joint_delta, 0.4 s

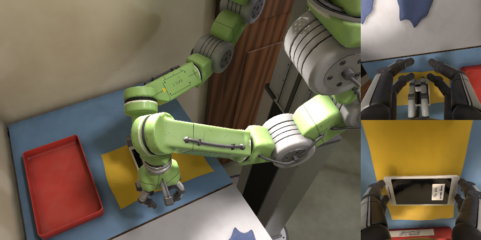R joints -34 -28 67 63 135 128 71, 381 7 30, 0 1 -100, -13 99 1, 126, tips 18 -79 143, 18 81 141, -18 81 141, -18 -79 142. L joints -6 -43 75 82 118 150 -56, 379 167 98, 0 0 -100, 100 0 0, 28, tips 18 22 147, 18 -22 147, -18 -22 147, -18 22 147. Torso joints 821. Base. Camera 443 539 820, -19 -63 -75, -96 28 1

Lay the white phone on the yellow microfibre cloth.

R506508474500518472507500t500529506i500459509m500460509r500543508 L500500500500500500500501t500500500i500500500m500500500r500500500 B500500500
